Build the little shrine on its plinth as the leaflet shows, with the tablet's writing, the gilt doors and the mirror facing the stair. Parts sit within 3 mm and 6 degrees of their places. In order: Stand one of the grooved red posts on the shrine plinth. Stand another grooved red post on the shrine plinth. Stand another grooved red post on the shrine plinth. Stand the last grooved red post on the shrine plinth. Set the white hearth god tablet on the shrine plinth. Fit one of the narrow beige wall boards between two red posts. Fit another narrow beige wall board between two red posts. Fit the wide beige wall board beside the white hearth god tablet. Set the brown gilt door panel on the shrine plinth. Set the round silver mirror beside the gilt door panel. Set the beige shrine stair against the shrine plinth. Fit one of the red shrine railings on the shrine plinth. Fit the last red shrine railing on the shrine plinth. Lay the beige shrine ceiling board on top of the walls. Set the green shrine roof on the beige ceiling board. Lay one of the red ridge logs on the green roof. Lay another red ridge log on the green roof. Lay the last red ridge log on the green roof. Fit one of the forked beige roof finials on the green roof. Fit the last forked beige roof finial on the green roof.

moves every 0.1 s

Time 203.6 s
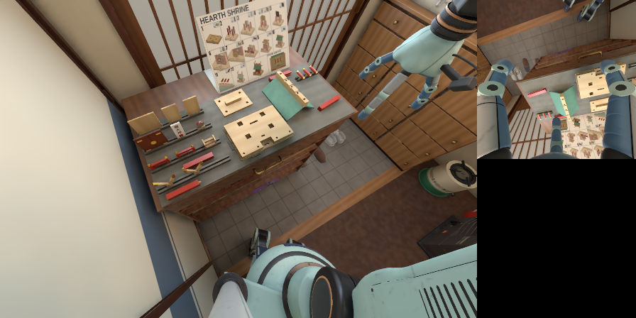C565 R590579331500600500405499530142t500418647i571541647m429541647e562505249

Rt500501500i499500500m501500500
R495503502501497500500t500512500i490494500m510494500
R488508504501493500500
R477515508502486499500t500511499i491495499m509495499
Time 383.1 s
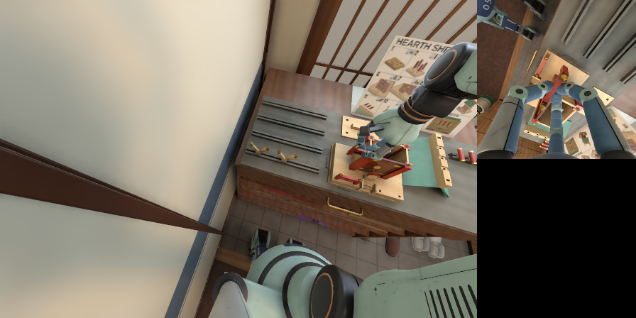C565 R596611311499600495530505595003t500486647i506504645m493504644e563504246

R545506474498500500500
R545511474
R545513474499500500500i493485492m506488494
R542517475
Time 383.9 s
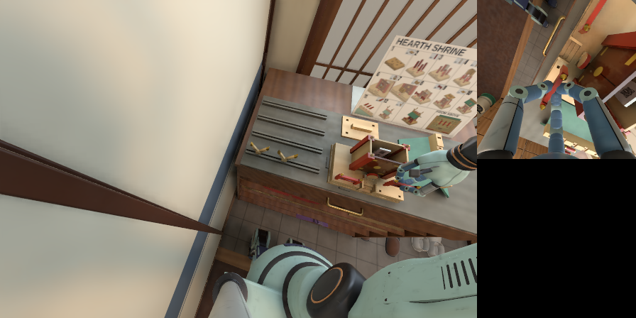C565 R632630289497600493530508595003t500485647i506503645m493503644e579510252

R514528493
R506517497
hold
hold
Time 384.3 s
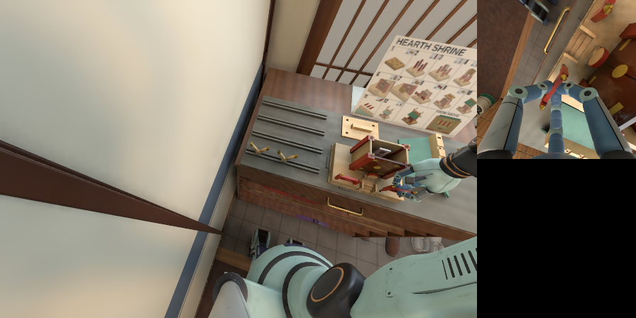C565 R634636288498600493530508595003t500485647i506503645m493503644e585513255

R500500500
hold
hold
R500502501499500499500
R500504501498499499500
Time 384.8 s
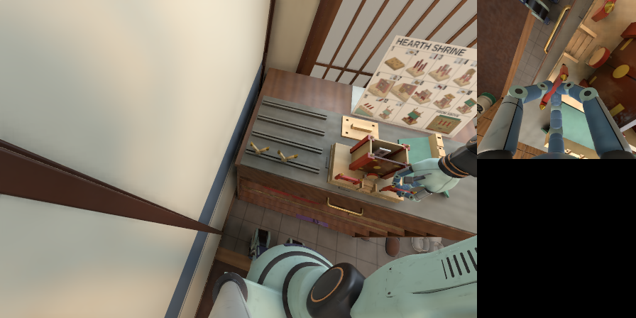C565 R634637288499600492530508595003t500485647i506503645m493503644e585513256

R500505501
R500505500
R500506499
R500507500
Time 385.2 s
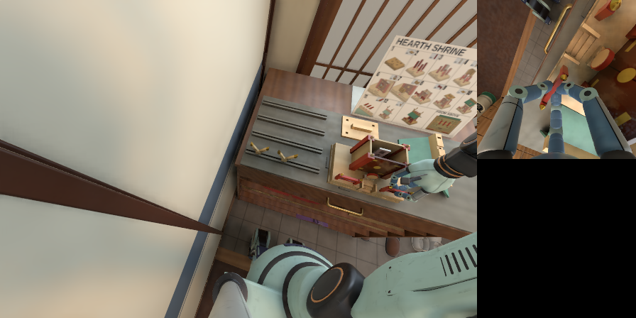C565 R634639288499600491529509595003t500485647i506503645m493503644e586514257

R500507500
R500505500
R500503500
hold
Rt501521488i493487494
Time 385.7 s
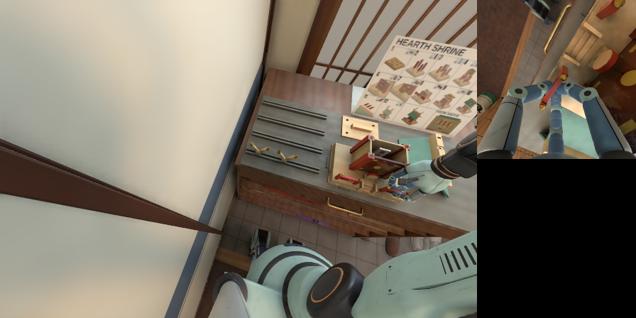C565 R634641288499600491529509595003t500485647i506503644m493503644e587515258

hold
Rt500516491i495491495m504491496
Rt500506498i498497498m501497499
R500501499t500499500i501500500m499500500
Rt500497500i503501500m497502500
Rt500495499i505502500m495502500
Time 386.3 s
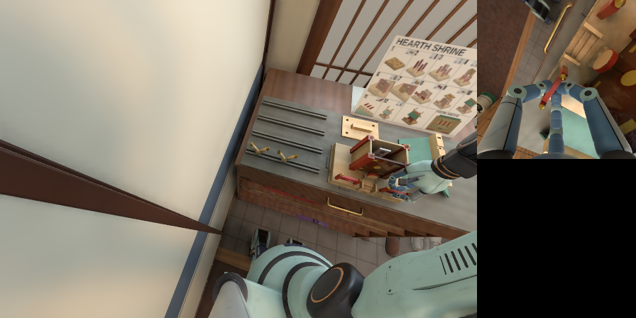C565 R634641288499600491529509595007t500482647i507504645m492504645e587515258

Rt500484499i520511501m482511501
Rt500483500i523513501m481511502
Rt500491500i516509501m486509501
Rt500499500i506504501m494504501
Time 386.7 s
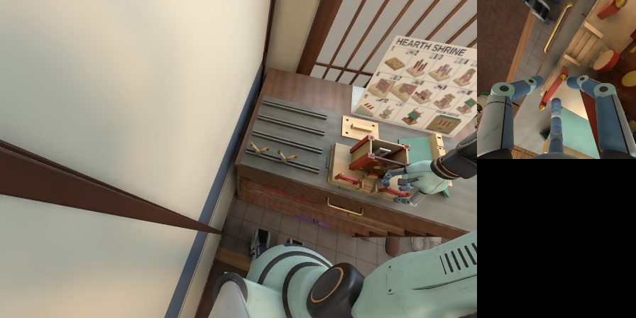C565 R634641288499600491529509595042t500467647i524514646m477513646e587515258

hold
Rt500502500
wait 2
R500499499
R500498499
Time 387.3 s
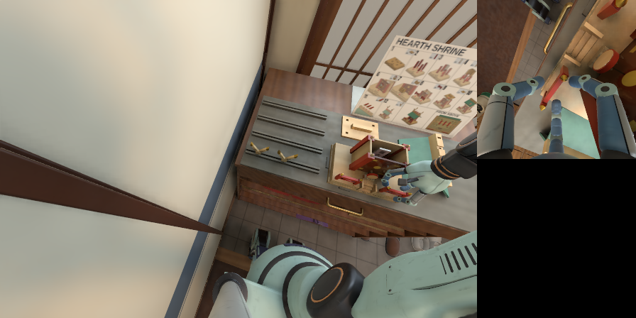C565 R634641288499600491529509595046t500469647i527516647m473515647e587515257

R500492500
R500483502
R498469505
R495457507
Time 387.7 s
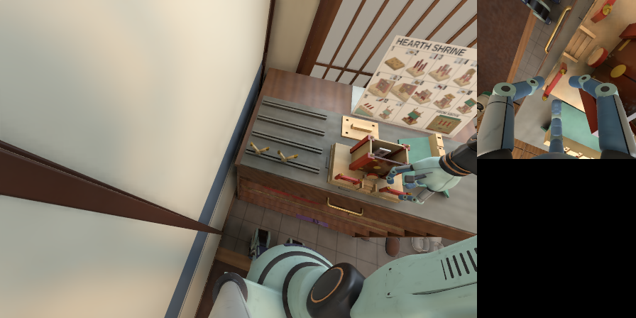C565 R634633289499600491529509595045t500469647i527516647m473515647e583512255

R492452511
R489453515500500500500
R482465526
R474479536501500500500
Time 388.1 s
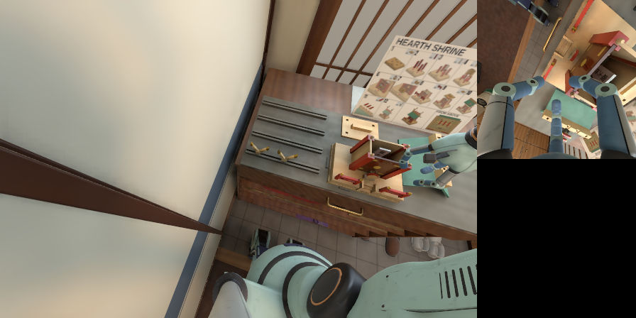C565 R629614296499600491529508595045t500469647i527516647m473515647e574507250

R470491541
R469497543501499500500
R469500543502499500500
R469501544
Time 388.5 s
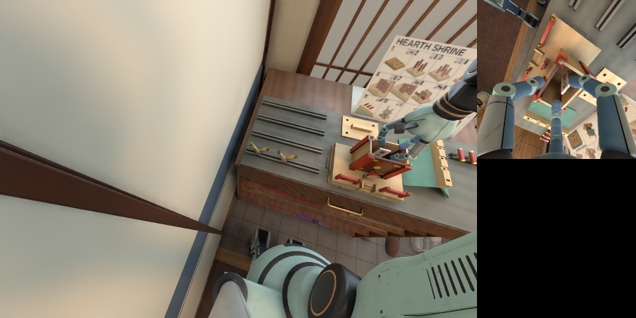C565 R615611314500600493528507596045t500469647i527516647m473515647e571509255

R469503544502500500500
R469505543
R470513541502499500500
R472521539502499500500
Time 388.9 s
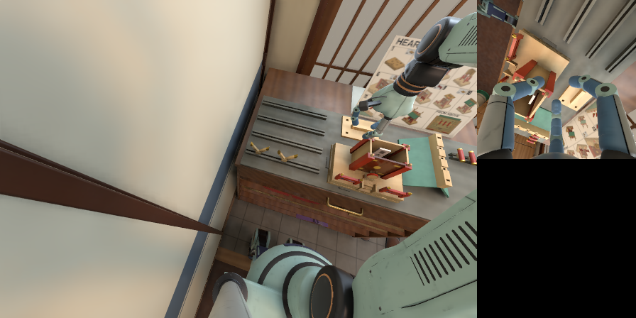C565 R603613331501600494528506596045t500469647i527516647m473515647e570513265

R473525538502500500500
R472525539503500500500
R472525539
R473525538502499501500
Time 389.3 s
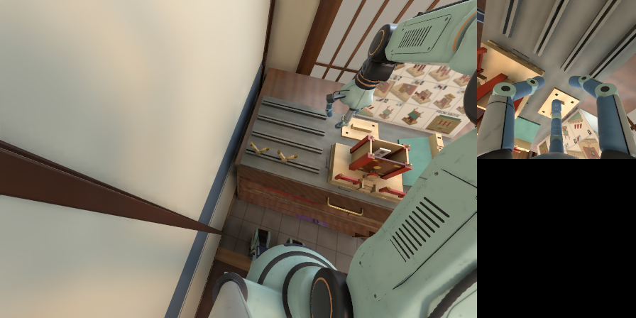C565 R589625350502600496528503596045t500469647i527516647m473515647e568521278

R473526539503499501500
R473526539
R472525538502500501500
R474524536503500501500
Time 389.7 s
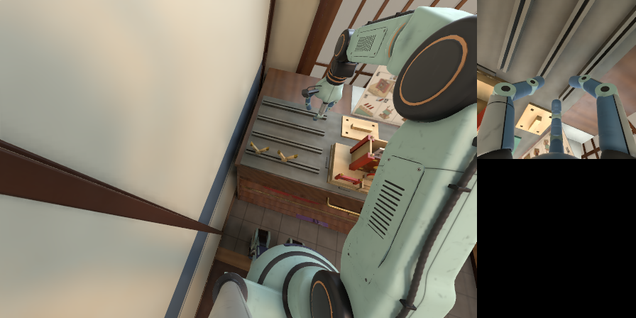C565 R576635367500600498527502596045t500469647i527516647m473515647e565533291

R481519528
R487513519
R494506509
hold
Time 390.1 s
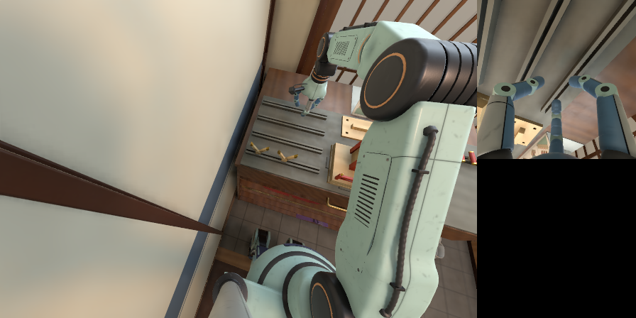C565 R570641376500600500527500596045t500469647i527516647m473515647e562541297

hold
hold
hold
B500498500
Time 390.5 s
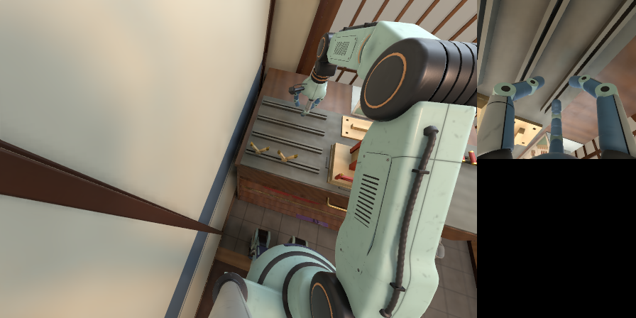C565 R570641376500600500527500596045t500469647i527516647m473515647e562541297

B500494500
B501489500
B501484500
B501480500
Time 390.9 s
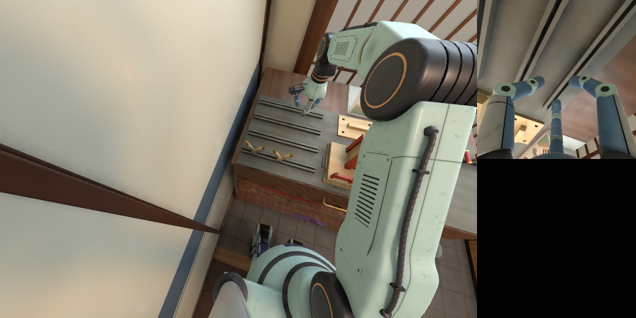C565 R570641376500600500527500596045t500469647i527516647m473515647e562541297

B501476500
B501473500
B502470500
B502468500
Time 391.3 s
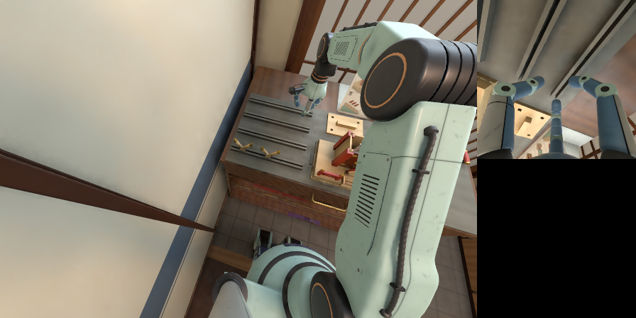C565 R570641376500600500527500596045t500469647i527516647m473515647e561541297

B502466500
B502465500
B502463500
B502463500
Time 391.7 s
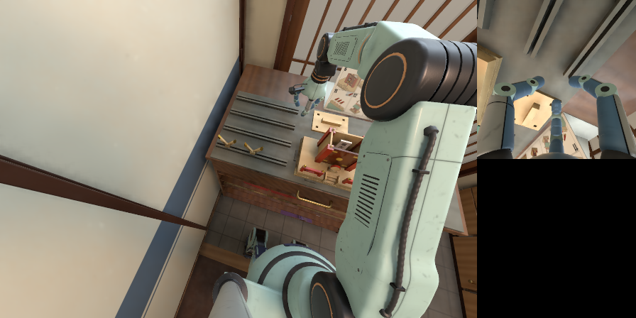C565 R570641376500600500527500596045t500469647i527516647m473515647e560541297

B502463500
B502464500
B502465500
B502467500
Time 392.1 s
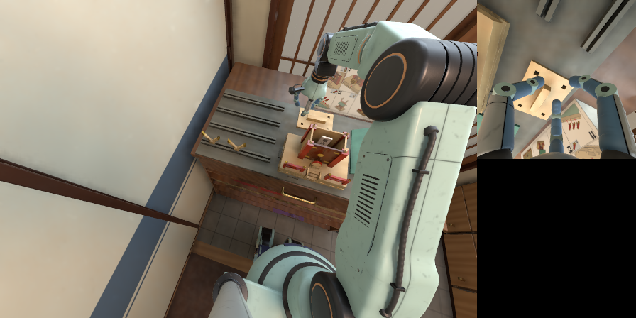C565 R570641376500600500527500596045t500469647i527516647m473515647e560541297

B501470500
B501472500
B501476500
B501479500
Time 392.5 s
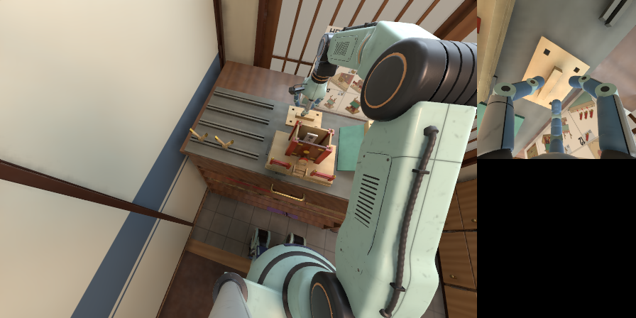C565 R570641376500600500527500596045t500469647i527516647m473515647e561541297

B501483500
B501488500
B501493500
B500497500
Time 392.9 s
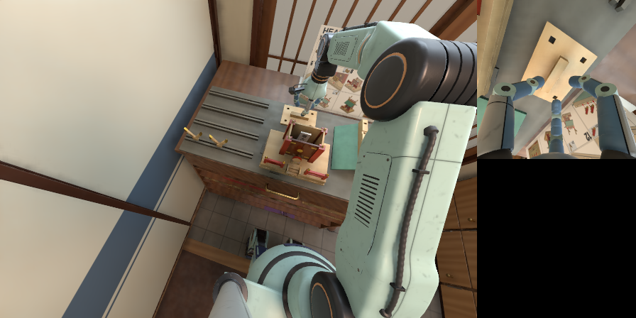C565 R570641376500600500527500596045t500469647i527516647m473515647e562541297

hold
hold
hold
hold
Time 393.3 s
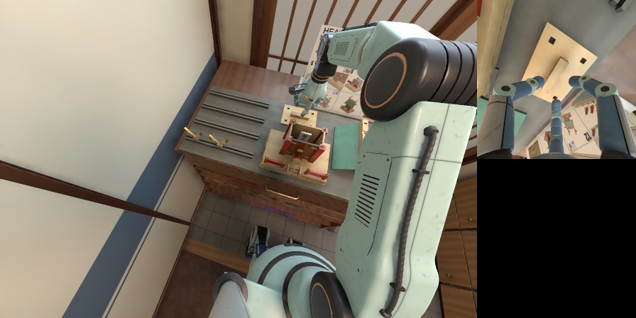C565 R570641376500600500527500596045t500469647i527516647m473515647e562541297

R500504501
R501507501500501500500
R501505501
hold
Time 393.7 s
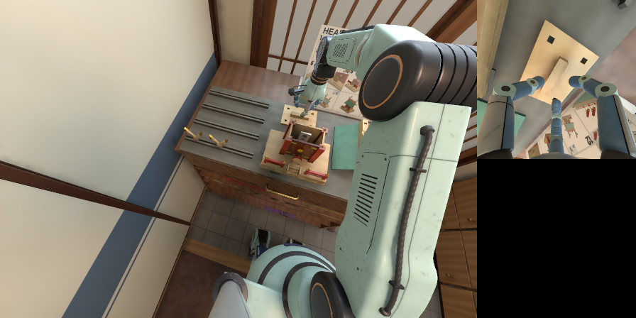C565 R570643376500600500528500596045t500469647i527516647m473515647e563542298

R500500500
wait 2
R497508499
R496515499
R497517499
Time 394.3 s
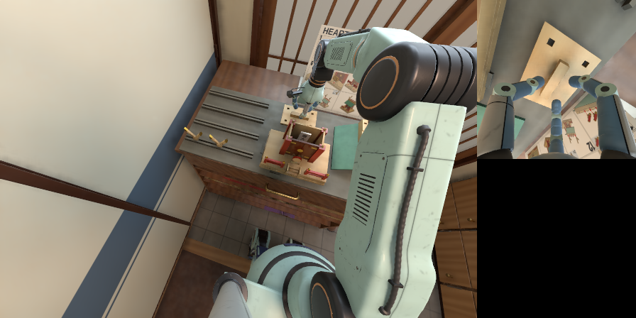C565 R569647376500600500528500596045t500469647i527516647m473515647e562543298

R499515499
R500509500
hold
R500500500
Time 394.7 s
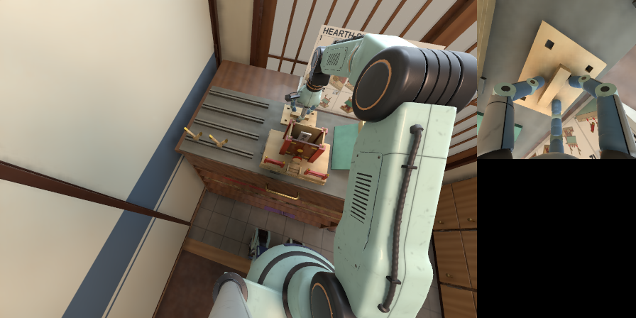C565 R569651376500600500528500596045t500469647i527516647m473515647e562545300

hold
Rt500505500i496497500m505498500
hold
Rt500505500i496497500m505497500
Rt500505500i495497500m504497500
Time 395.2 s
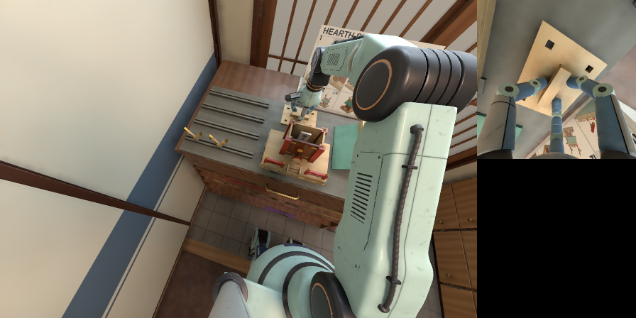C565 R569651376500600500528500596036t500474647i523513647m478513647e562545300

Rt500505500i495498500m504497500
Rt500505500i495498500m505497500
Rt500500499i495497500m505497500
Rt500499500i495497500m505497500
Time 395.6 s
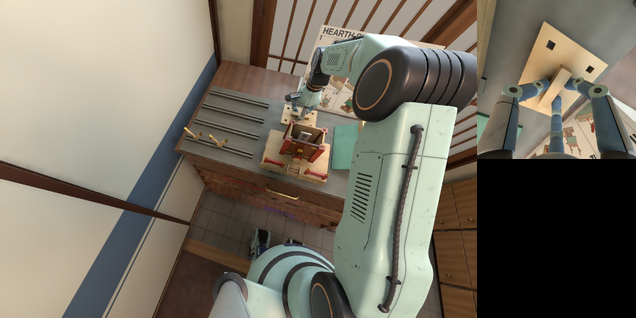C565 R569651376500600500528500596027t500478647i519511647m482511647e562545300

Ri495497500m500500499
Ri495497499
Ri495497500
Ri495496500
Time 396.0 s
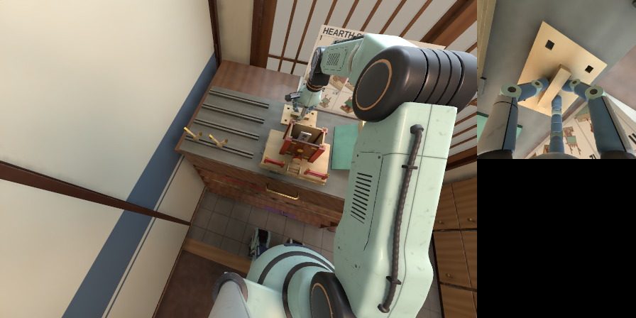C565 R569651376500600500528500596024t500477647i513509647m483510646e562545300

Ri495496500m499500501
Ri494495499
Ri493495499
Ri493495499
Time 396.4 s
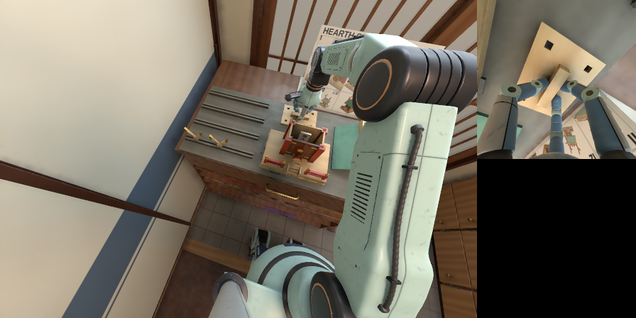C565 R569650376500600501528499596022t500476647i511507648m482510647e562545299

Rt500505498i493495496m505497498
Rt500512495i486491490m513493493
Rt500518492i481487485m519489489
Rt500518492i485486487
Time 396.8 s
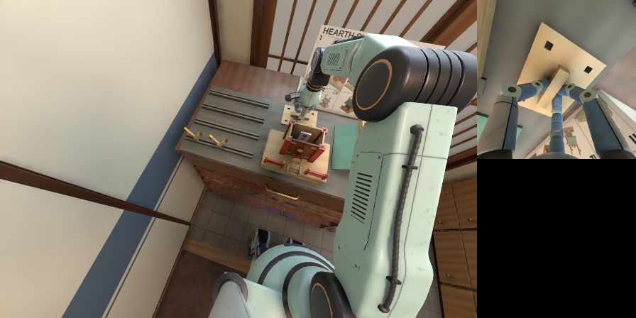C565 R569651376500600500528500596012t500478646i503507645m490507643e562545300

Ri488485489m510491494
Ri489484490m508491495
hold
Rt500516493i490483490
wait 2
Rt500517492i491482489m507490494
hold
R500499500
R500494500i492482490m506491495
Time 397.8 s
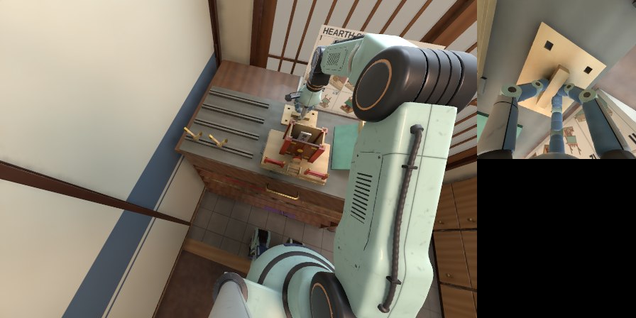C565 R569650376500600500528500596010t500477646i503506645m491506643e562545299

R500486499
R499476494i493482491
R497467488
R496460482
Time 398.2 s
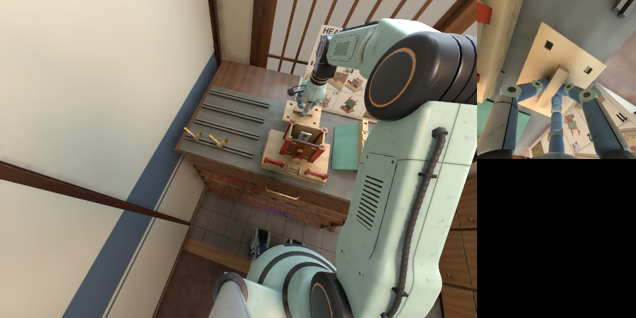C565 R568639372500600501528499596010t500477646i503505645m491506643e562538295

R495456479499500501500t500519491i494481491m505491496
R495455477
R495456477498501500500
R495456475
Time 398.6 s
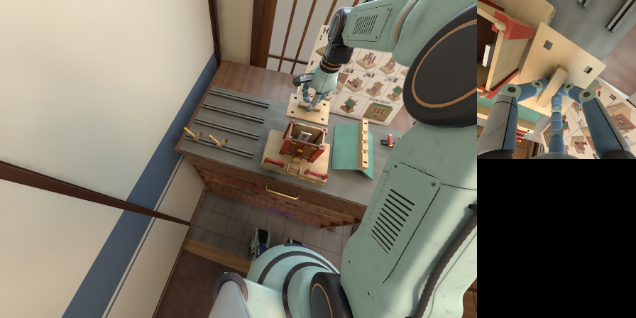C565 R566619362500600500528500596010t500477646i504505645m491505643e560525283

R494461472i494482491m503491496
R492476464498501500500
R489490455
R488497452498501500500
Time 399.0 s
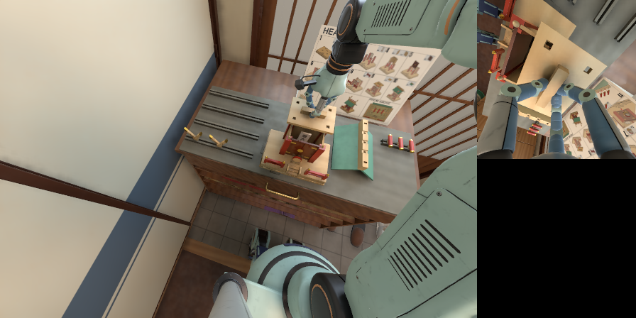C565 R562610345500600499529501596010t500477646i504505645m491505643e558513268

R490499455498501500500
R493503469498501501500i495483492m502490496
R496506484
R499505494
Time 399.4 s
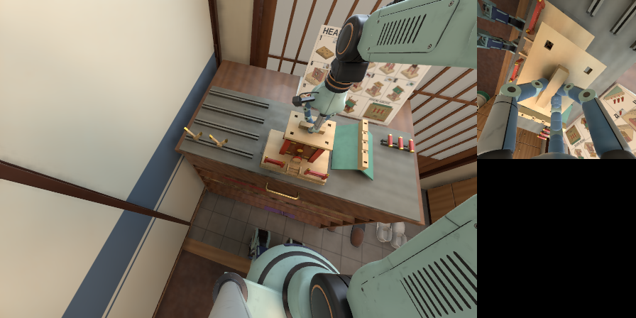C565 R560612333499600497531503595010t500477646i504505645m491505643e557508258

R500502499499500500500
hold
hold
hold
R499501501499499500500
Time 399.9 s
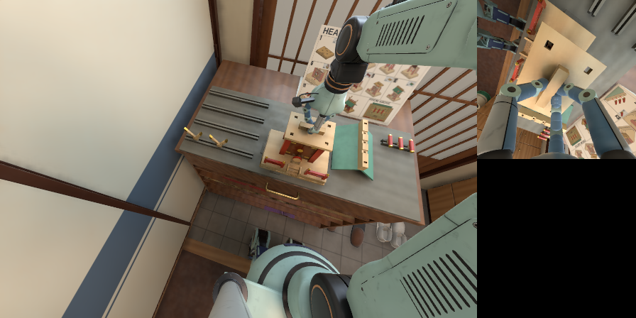C565 R560612333499600496530504595010t500477646i503505645m491505643e557508258

R498503501
R498504501499499499500t500520490m501489496
R499504501
R500505500
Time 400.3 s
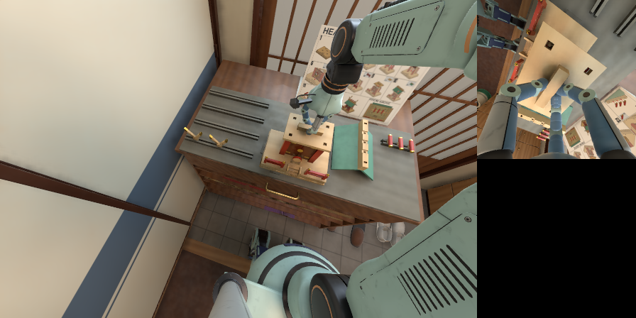C565 R559614334500600495529505595011t500476646i503505645m490505643e557509260

R500507500
R500506500t500521490i496484493m502490497
R500505500
hold
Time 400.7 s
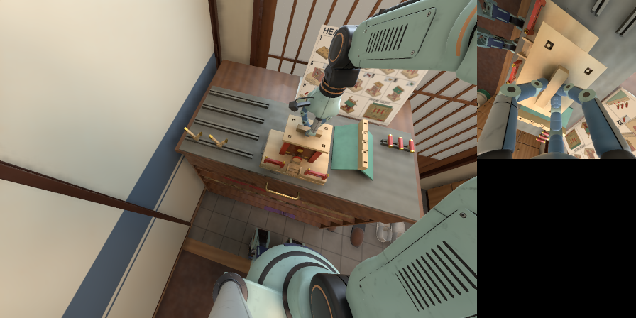C565 R559616334500600495529505595011t500476646i503505645m490505643e557510261

hold
Rt500516493i495491495m502493497
Rt500506498i499496499m501497499
R500501499t500499500i501500500m499500500
Rt500497500i503501500m497501500
Rt500495500i505502500m495502500
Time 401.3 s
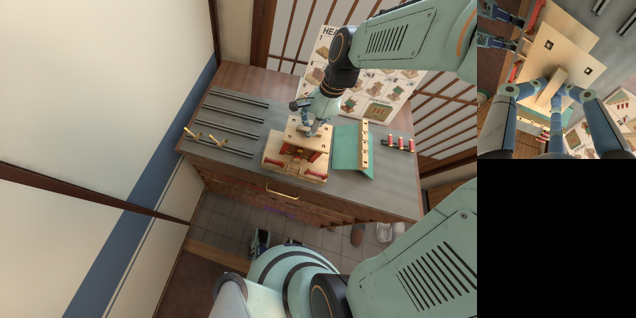C565 R559616333500600495529505595015t500474647i504506645m488506643e557509261

Rt500487500i524512501m484509502
Rt500486500i526512501m485509503
Rt500493500i527512500
Rt500503500i521509500
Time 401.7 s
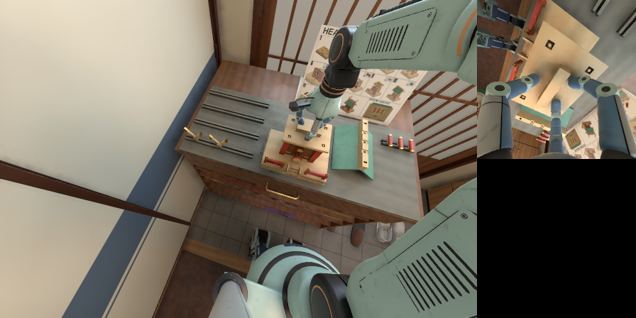C565 R559616333500600495529505595051t500461647i528517645m474514646e557509261

Rt500507500i515506500m497503501
hold
Ri504501501
Ri501500502m497502501
Ri498499502m497503501
Ri497498502
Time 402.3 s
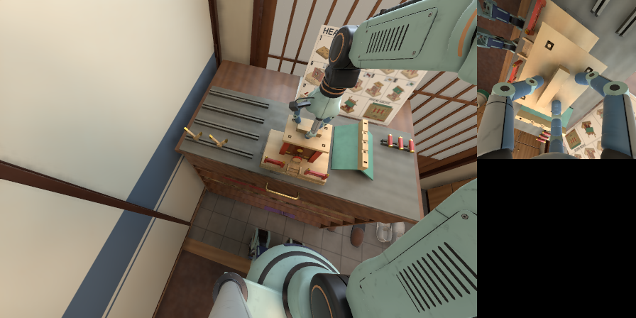C565 R559616333500600495529505595054t500468647i536520645m472516647e557509261

R500502500500500500500i495498502
Ri494497502m500499500
Ri493497502m501499500
Ri493497501
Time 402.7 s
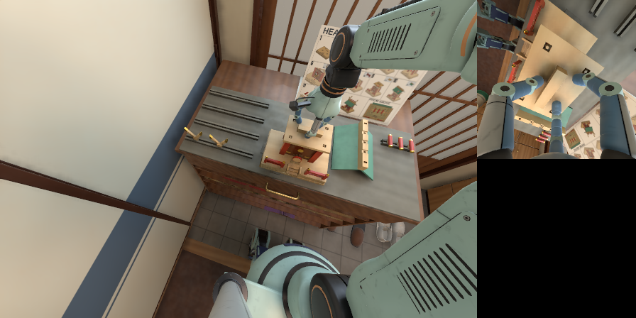C565 R559616334499600496529504596052t500468647i533518647m471517647e557509260

Rm501499500
Ri493497500
R501503498i493497500
Ri493497499
